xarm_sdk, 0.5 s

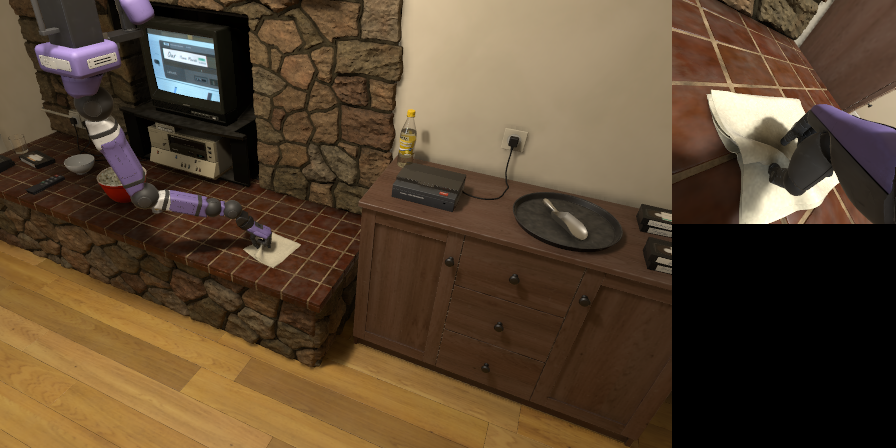R 351 -372 15, -1 1 -100, 60 -80 -1, 13, tips 16 25 121, 15 73 123, 6 33 79, -8 29 72, -16 30 63. Base. Camera -970 -1345 1241, 75 35 -56, 45 -89 3
arm.set_servo_cartesian([351.4, -372.2, 14.8, -179.4, -0.1, 36.6])
arm.set_gripper_position(117)
arm.move_thumb(15.8, 25.2, 120.8)
arm.move_index(15.3, 73.3, 123.3)
arm.move_middle(6.5, 32.8, 79.2)
arm.move_ring(-8.0, 29.4, 71.7)
arm.move_little(-16.5, 30.1, 62.6)
base.move(0.0, 0.0, 0.0)

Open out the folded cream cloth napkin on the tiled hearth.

arm.set_servo_cartesian([289.8, -322.1, 9.6, -178.4, 0.1, 42.2])
arm.set_gripper_position(90)
arm.move_thumb(14.7, 26.4, 121.7)
arm.move_index(15.2, 67.9, 123.2)
arm.move_middle(6.6, 34.8, 81.4)
arm.move_ring(-8.9, 30.4, 72.1)
arm.move_little(-16.8, 31.3, 65.4)
base.move(0.0, -0.2, 0.0)
